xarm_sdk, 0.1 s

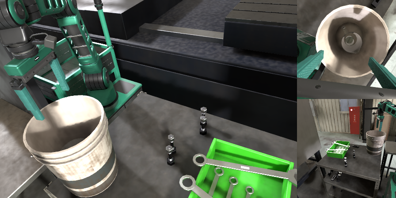R 564 -460 1230, 0 0 -100, 31 -95 0, 128. Camera 1155 -694 1634, -50 58 -64, 82 55 -14
arm.set_servo_cartesian([564.1, -460.4, 1230.5, 179.9, 0.3, 18.0])
arm.set_gripper_position(850)

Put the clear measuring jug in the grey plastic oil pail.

finish()
